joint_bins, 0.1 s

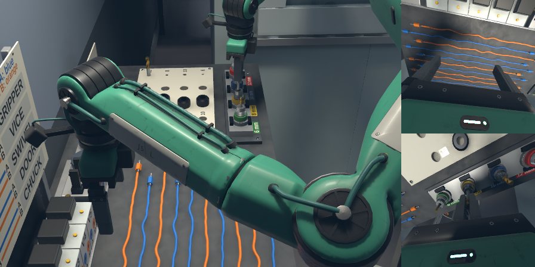R joints 20 65 -55 122 51 -78 67, 380 -332 989, 0 0 -100, -25 -97 0, 7. L joints 49 41 -49 92 61 -101 37, 619 296 1117, 0 0 -100, 0 -100 0, 110. Torso joints 901. Base. Camera 456 890 1676, 2 -81 -59, -100 -1 -2

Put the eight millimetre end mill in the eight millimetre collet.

127 128 128 127 127 129 128 0 128 128 128 128 128 128 128 255 128 128 128 128
